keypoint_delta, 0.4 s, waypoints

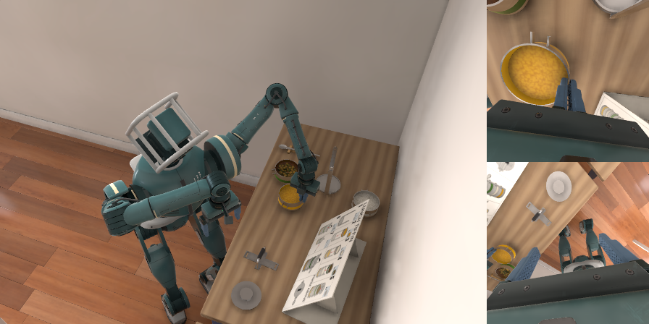R -84 1200 820, 0 100 0, -83 0 -55, 110. L 235 1457 1120, 0 100 0, 86 0 -51, 4. Base. Camera 1527, -1 74 67, 100 1 0

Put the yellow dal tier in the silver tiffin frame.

R500500500 L529375598496501505501500497 B500500500
